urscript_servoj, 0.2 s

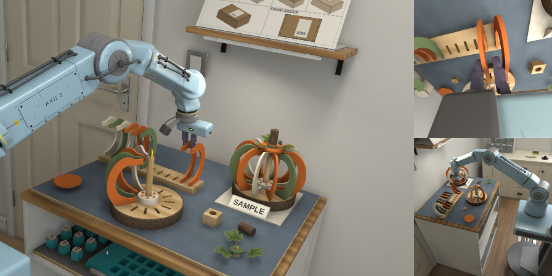R joints 10 58 3 56 -19 66 -26, 762 -103 157, 17 0 -99, 1 -100 0, 16. Torso joints 592. Base. Camera -264 -664 610, 85 41 -34, 47 -87 12
servoj([0.1729, 1.0181, 0.0494, 0.9766, -0.3343, 1.1475, -0.4605])
rq_move(199)
set_torso([0.592])
set_base([0.000, 0.000, 0.0000])

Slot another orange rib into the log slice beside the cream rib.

servoj([0.1714, 1.0175, 0.0470, 0.9772, -0.3328, 1.1472, -0.4540])
rq_move(252)
set_base([0.000, 0.000, -0.0004])
